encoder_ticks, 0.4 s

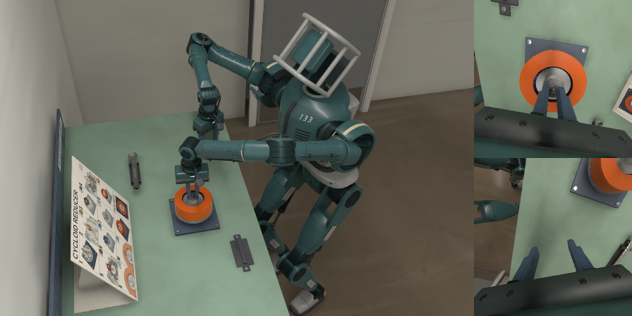R joints 118 52 -107 124 -73 85 -31, 358 -187 161, 0 0 -100, 98 18 0, 54. L joints 112 -3 -122 66 -55 72 121, 517 -30 113, 0 1 -100, 91 -42 0, 16. Torso joints 370. Base. Camera 1072 1039 1408, -41 -60 -68, -84 55 3
3392,2636,834,3463,1223,3019,1699,54,3326,2019,655,2794,1426,2870,3423,16,370,0,0,2048

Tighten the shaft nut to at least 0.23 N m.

3392,2636,833,3463,1223,3019,1699,54,3285,2044,729,2798,1344,2909,2856,0,370,0,0,2048
